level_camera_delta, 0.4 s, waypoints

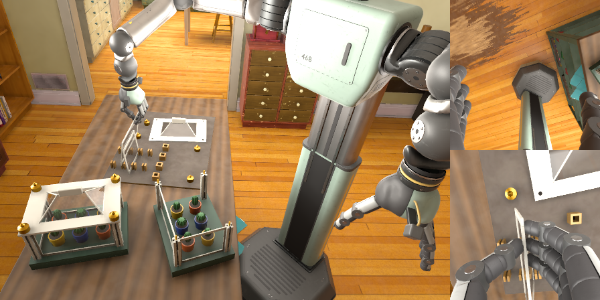R -304 690 1067, 1 99 16, 100 1 -9, 0, tips 0 -10 144, 23 6 146, 0 6 146, -23 6 147. L 320 469 366, 1 100 0, -91 0 41, 126, tips 0 76 145, 23 -74 147, 0 -74 147, -23 -74 147. Base. Camera 847, 4 61 79, 100 -6 0

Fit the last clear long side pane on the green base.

R505500500500500500500t500516491i500493497m500490496r500490496 L501500499 B500500500
